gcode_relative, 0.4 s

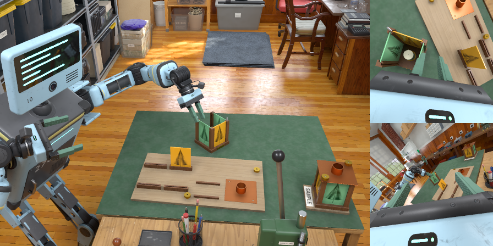R 406 -138 415, 48 87 -7, 81 -47 -35, 110. L 568 448 177, 52 -15 -84, -30 -95 -2, 30. Base. Camera 1130 -783 1028, -39 75 -54, 89 45 -2

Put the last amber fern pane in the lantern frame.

T2 G91 G1 X-12.6 Y-73.7 Z1.2 A-0.8 B-4.8 C14.4 S30.1
